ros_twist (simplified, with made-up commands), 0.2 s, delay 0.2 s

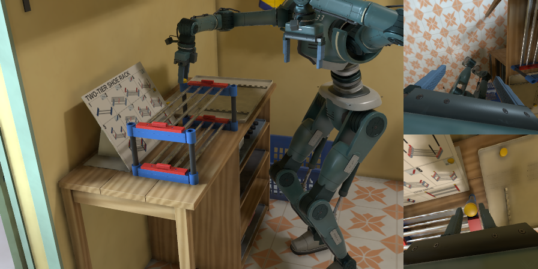R 580 -172 204, 13 -11 -99, -63 -78 0, 37. L 300 279 352, -1 0 -100, 48 -88 0, 110. Base. Camera 1023 1575 784, -25 -87 -42, -95 30 -5

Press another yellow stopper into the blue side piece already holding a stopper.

right_twist: {linear: {x: -0.100, y: -0.136, z: 0.039}, angular: {x: 0.02, y: -0.01, z: -0.09}}
right_gripper: {position: 0.037}
left_twist: {linear: {x: 0.000, y: 0.000, z: 0.000}, angular: {x: 0.00, y: 0.00, z: 0.00}}
left_gripper: {position: 0.110}
cmd_vel: {linear: {x: 0.000, y: 0.000}, angular: {z: 0.00}}
